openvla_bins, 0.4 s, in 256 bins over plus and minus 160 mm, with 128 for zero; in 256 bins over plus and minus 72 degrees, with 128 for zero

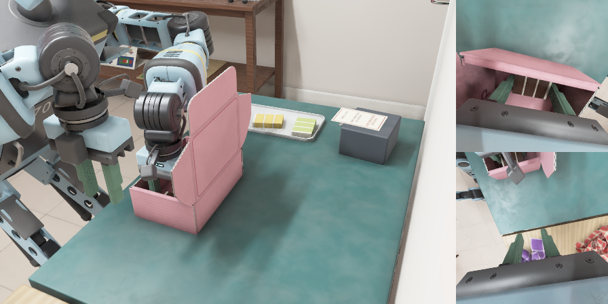R -185 58 646, 5 84 54, 90 19 -38, 36. L -111 102 894, 7 84 54, -90 -18 40, 69. Base. Camera 583, -5 -84 -54

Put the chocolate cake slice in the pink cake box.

128 128 128 128 128 128 83 128 128 128 128 128 128 205 128 128 128
